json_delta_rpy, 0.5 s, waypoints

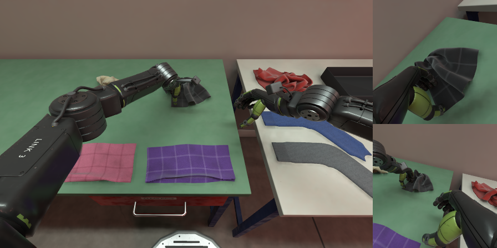R 491 -177 958, 1 50 -86, 100 1 2, 70, tips 15 4 124, 21 89 125, 4 89 125, -13 90 122, -27 89 109. L 690 46 845, 0 1 -100, -99 11 0, 46, tips 15 -16 124, 21 -77 125, 4 -77 125, -13 -78 122, -27 -80 109. Base. Head 0 52. Camera 100 -2 1402, 62 0 -79, 0 -100 0

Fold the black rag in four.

{"right": {"position": {"x": 0.2, "y": -0.3, "z": -0.2}, "thumb": {"thumb_x": 0.0, "thumb_y": -0.2, "thumb_z": 0.0}, "index": {"index_x": 0.0, "index_y": 0.2, "index_z": 0.0}, "middle": {"middle_x": 0.0, "middle_y": 0.2, "middle_z": 0.0}, "ring": {"ring_x": 0.0, "ring_y": 0.2, "ring_z": 0.0}, "little": {"little_x": -0.5, "little_y": 2.5, "little_z": -0.9}}, "left": {"position": {"x": -0.6, "y": -0.1, "z": -10.1}, "thumb": {"thumb_x": 0.0, "thumb_y": 0.3, "thumb_z": 0.0}, "index": {"index_x": 0.0, "index_y": 0.1, "index_z": 0.0}, "middle": {"middle_x": 0.5, "middle_y": 0.2, "middle_z": 0.0}, "ring": {"ring_x": 0.0, "ring_y": 0.2, "ring_z": 0.0}, "little": {"little_x": 0.1, "little_y": 0.2, "little_z": 0.0}}, "base": {"forward": -0.1, "left": 0.0, "turn_left": 0.0}, "head": {"pan": -0.1, "tilt": 0.0}}
